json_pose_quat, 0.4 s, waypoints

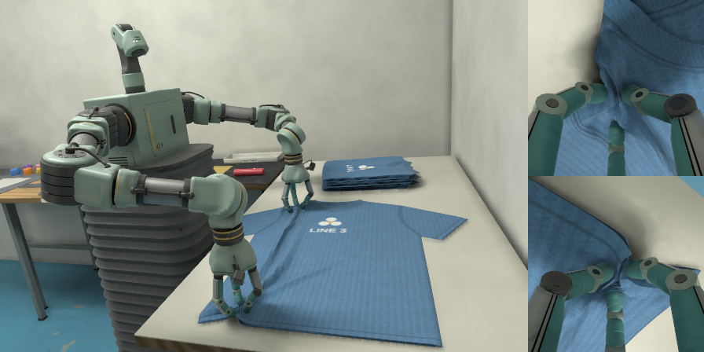R 501 -421 17, 0 0 -100, -100 -4 0, 20, tips 0 -12 147, 16 9 147, -21 11 147. L 477 149 16, 1 -1 -100, 100 4 1, 32, tips 0 15 147, 15 -9 147, -34 -19 147. Base. Camera 823 -1019 471, -35 90 -27, 94 33 -12
{"right": {"position": [0.501, -0.421, 0.017], "rotation": [0.002, -0.722, 0.691, 0.001], "gripper": 0.020, "thumb": [0.000, -0.012, 0.147], "index": [0.016, 0.009, 0.147], "middle": [-0.021, 0.011, 0.147]}, "left": {"position": [0.477, 0.149, 0.016], "rotation": [0.004, 0.692, 0.722, 0.000], "gripper": 0.032, "thumb": [0.000, 0.015, 0.147], "index": [0.015, -0.009, 0.147], "middle": [-0.034, -0.019, 0.147]}, "base": [0.000, 0.000, 0.000]}

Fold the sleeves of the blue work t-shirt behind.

{"right": {"position": [0.501, -0.422, 0.015], "rotation": [0.000, -0.722, 0.692, 0.001], "gripper": 0.000, "thumb": [0.000, -0.003, 0.147], "index": [0.009, 0.005, 0.147], "middle": [-0.018, 0.010, 0.146]}, "left": {"position": [0.476, 0.149, 0.014], "rotation": [0.001, 0.692, 0.721, 0.000], "gripper": 0.011, "thumb": [0.000, 0.006, 0.147], "index": [0.008, -0.005, 0.147], "middle": [-0.033, -0.019, 0.146]}}
